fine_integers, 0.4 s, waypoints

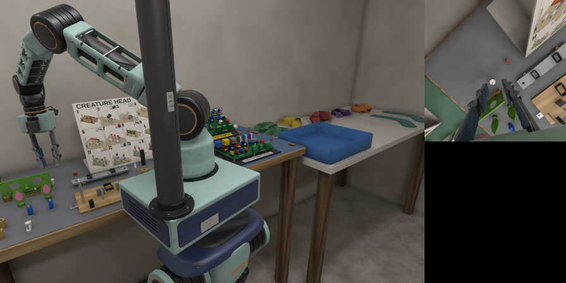R 590 213 87, 0 -2 -100, -58 -82 2, 38. Base. Camera -460 376 448, 69 -65 -33, -69 -72 -3
59016,21307,8718,29732,-9441,50,3765,0,0,0

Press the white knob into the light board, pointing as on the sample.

59588,22442,5231,30038,-9182,152,3765,-8,-17,-1
